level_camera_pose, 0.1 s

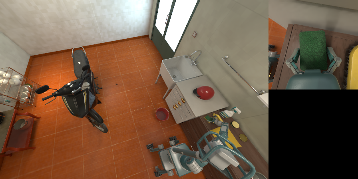R 1127 1473 287, -33 77 55, 86 0 51, 70. Base. Camera 1493, 0 88 47, 100 0 0
R782868322467577555586500551070 B500500500

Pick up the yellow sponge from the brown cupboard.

R782868322467577555586500551045
